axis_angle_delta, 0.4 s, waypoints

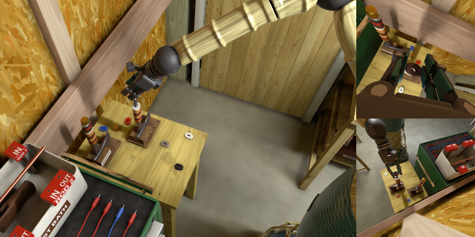R 886 65 321, 55 24 -80, 40 -92 0, 35. Camera 285 525 1215, 36 -43 -82, -76 -65 0

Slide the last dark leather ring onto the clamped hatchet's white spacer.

position: 0.0 0.0 -1.6; rotation: 0.03 0.03 1.00 1.2; gripper: 3.0
